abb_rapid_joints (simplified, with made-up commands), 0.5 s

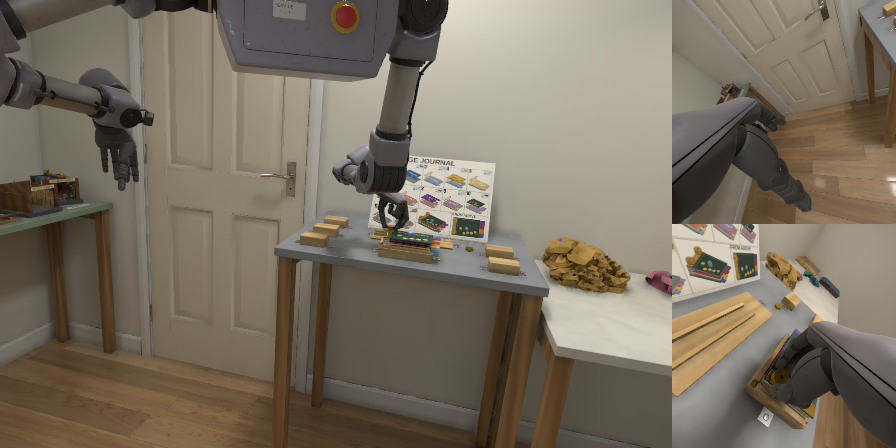R joints 11 1 77 -34 -102 109, 420 -382 79, 0 0 -100, -39 -92 0, 21, tips 15 27 125, 22 64 125, 5 63 125, -12 43 55, -28 40 51. L joints -49 55 142 4 -55 53, 292 343 216, 0 0 -100, -100 0 0, 96, tips 15 12 123, 26 -105 124, 5 -106 125, -16 -106 122, -40 -102 103. Torso joints 757. Base. Camera -815 146 400, 93 -26 -24, -26 -96 7
T_ROB_R: MoveAbsJ [11.1,0.7,77.2,-34.0,-101.8,109.5], v10, fine, tool0;
T_ROB_R: g_MoveTo 21.4;
T_ROB_R: Set_thumb [14.7,27.1,124.8];
T_ROB_R: Set_index [22.0,64.2,124.9];
T_ROB_R: Set_middle [5.0,62.7,125.3];
T_ROB_R: Set_ring [-11.8,42.9,55.2];
T_ROB_R: Set_little [-27.7,40.1,50.9];
T_ROB_L: MoveAbsJ [-49.3,54.9,142.3,3.7,-54.5,52.7], v10, fine, tool0;
T_ROB_L: g_MoveTo 96.0;
T_ROB_L: Set_thumb [15.0,12.0,123.1];
T_ROB_L: Set_index [25.9,-105.4,124.4];
T_ROB_L: Set_middle [5.0,-106.2,125.3];
T_ROB_L: Set_ring [-16.1,-106.3,121.7];
T_ROB_L: Set_little [-39.7,-102.0,103.2];
Set_torso [757.2];
Set_base [0.0,0.0,0.0];

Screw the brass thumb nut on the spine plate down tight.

T_ROB_R: MoveAbsJ [-3.4,3.3,94.1,-30.6,-74.9,67.4], v150, fine, tool0;
T_ROB_R: g_MoveTo 26.9;
T_ROB_R: Set_thumb [15.4,25.1,123.6];
T_ROB_R: Set_index [22.0,67.6,124.9];
T_ROB_R: Set_middle [5.0,66.9,125.0];
T_ROB_R: Set_ring [-11.7,42.9,55.2];
T_ROB_R: Set_little [-27.5,40.2,50.9];
T_ROB_L: MoveAbsJ [-49.0,54.4,142.4,4.0,-54.7,52.1], v10, fine, tool0;
Set_base [0.1,0.0,0.0];
